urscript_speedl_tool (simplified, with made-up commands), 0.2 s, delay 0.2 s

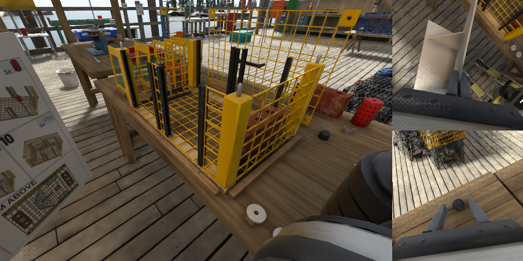R 779 315 370, 61 74 28, 42 0 -91, 52. L -305 58 76, 10 94 33, 96 0 -28, 3. Base. Head -40 36. Camera 1086, 0 59 81, 100 0 0

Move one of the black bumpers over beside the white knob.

right: speedl(in_tool([-0.010, -0.004, 0.038, 0.00, 0.00, 0.00]), a=5)
right: rq_move(134)
left: speedl(in_tool([0.000, 0.000, 0.000, 0.00, 0.00, 0.00]), a=5)
left: rq_move(255)
set_base([0.000, 0.000, 0.00])
set_head([0.00, 0.00])
